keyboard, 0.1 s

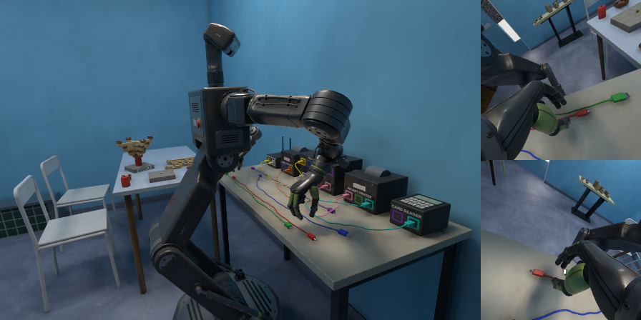R 192 376 757, 2 99 -13, -98 0 -19, 26, tips 15 26 124, 24 67 125, 6 67 125, -10 41 66, -22 39 59. L -44 377 1355, -8 99 12, 84 0 54, 26, tips 15 -27 124, 24 -67 125, 6 -67 125, -10 -41 66, -21 -39 60. Base. Camera 444, -1 24 97, 100 5 0

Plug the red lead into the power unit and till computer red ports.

R> x1 L> a2 f5 w4 e2 x8 thumb 1 -5 -2 index 0 2 -1 middle 0 2 -1 ring 0 0 -1 little -1 0 -1
